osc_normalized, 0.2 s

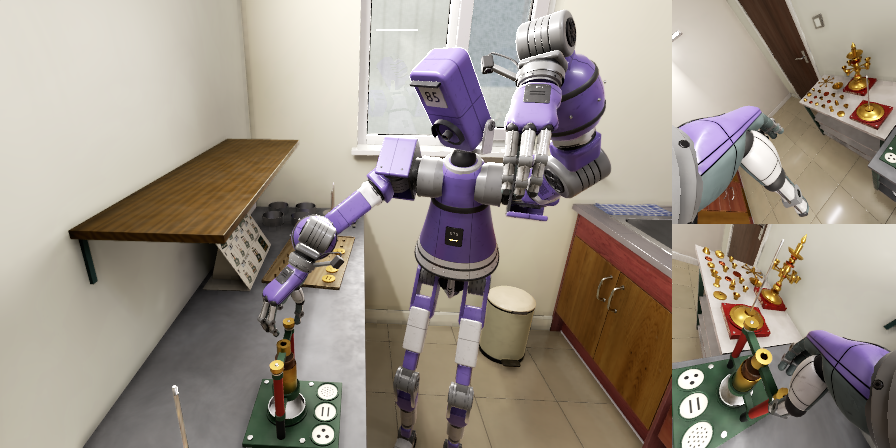R 575 -301 218, 0 0 -100, 87 -50 0, 47, tips 14 13 125, 24 74 125, 6 75 126, -10 40 66. L 585 122 621, 0 0 -100, -100 0 0, 96, tips 15 12 123, 21 -106 124, 4 -106 125, -13 -107 122. Base. Camera 1231 105 783, -85 -36 -38, -39 92 0

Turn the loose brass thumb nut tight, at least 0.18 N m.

[0.070, -0.034, 0.000, 0.000, 0.000, 0.000, 0.21, 0.005, 0.016, -0.004, 0.000, 0.000, 0.000, 0.000, 0.000, 0.000, 0.000, 0.000, 0.000, 0.000, 0.000, 0.000, 0.000, 0.000, 0.000, -1.00, 0.000, 0.000, 0.000, 0.000, 0.000, 0.000, 0.000, 0.000, 0.000, 0.000, 0.000, 0.000, 0.000, 0.000, 0.000]
